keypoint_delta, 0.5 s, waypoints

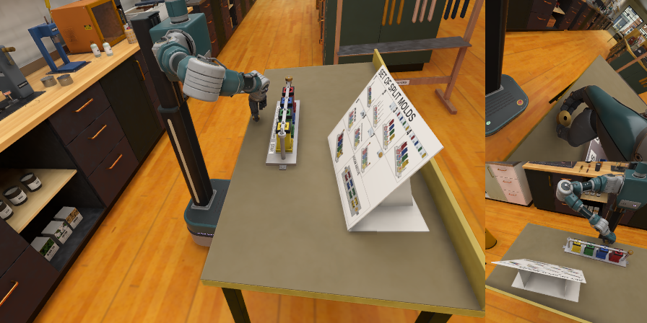R -30 614 1061, 0 100 0, -8 0 100, 25, tips 15 28 123, 23 68 124, 6 68 125, -10 41 63, -21 39 58. Base. Camera 1481, -9 62 78, 99 14 0

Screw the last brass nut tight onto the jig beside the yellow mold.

R500478500500499515502499485t500505499i500497500m500494498r500500496l501500496 B500500500
